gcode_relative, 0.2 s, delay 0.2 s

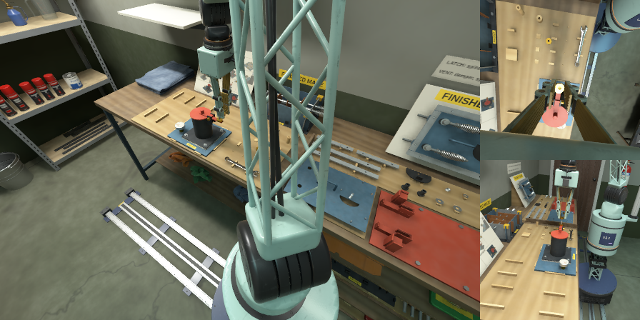R 461 -390 213, 0 0 -100, 0 100 0, 23. Base. Camera 24 144 678, 37 -56 -74, -83 -55 0

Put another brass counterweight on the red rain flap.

G91 G1 X7.5 Y-0.1 Z-1.2 A0.0 B0.0 C0.0 S16.7
